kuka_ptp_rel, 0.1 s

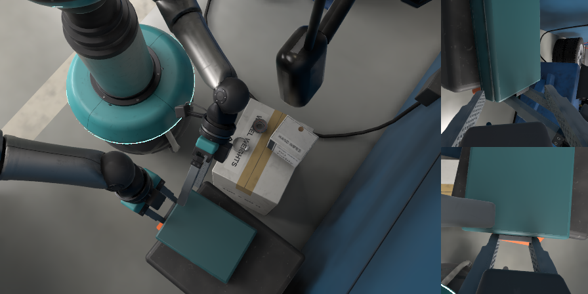R joints 73 4 -124 77 -119 37 -135, 399 90 534, 22 26 -94, 77 -63 0, 39. L joints -15 -7 20 109 45 -66 23, 370 148 573, 64 -45 -62, 50 -37 79, 80. Torso joints 76. Camera 516 195 1473, -25 3 -97, 13 99 0

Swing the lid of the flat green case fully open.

R: PTP_REL {A1 -0.08, A2 -0.02, A3 0.02, A4 0.18, A5 -0.33, A6 -0.16, A7 0.15}
R: GRIP(24.0)
L: PTP_REL {A1 0.48, A2 -0.15, A3 -0.30, A4 -0.31, A5 -0.49, A6 0.12, A7 0.25}
